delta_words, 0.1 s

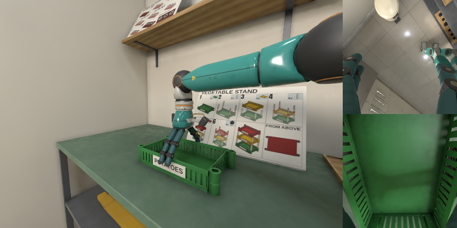R 43 182 420, 1 100 1, -61 1 -79, 126, tips 0 -102 125, 12 101 130, -12 101 130. L -534 -37 -34, 0 100 0, 99 0 13, 126, tips 0 75 145, 12 -74 147, -12 -74 147. Base. Head -7 7. Camera 1079, 0 12 99, 100 0 0

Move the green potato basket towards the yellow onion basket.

R right 0 tipaway 0t500504504i500496502m500496502 L right 0 B500500500
